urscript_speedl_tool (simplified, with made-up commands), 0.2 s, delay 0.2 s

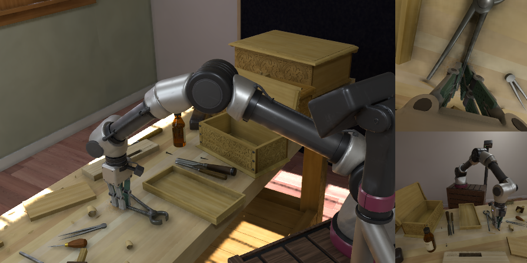R -274 810 1170, -3 100 2, -54 0 -84, 9. Camera 831, -2 44 90, 100 4 0

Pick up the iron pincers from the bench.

speedl(in_tool([-0.002, -0.007, -0.093, 0.00, 0.00, 0.00]), a=5)
rq_move(255)
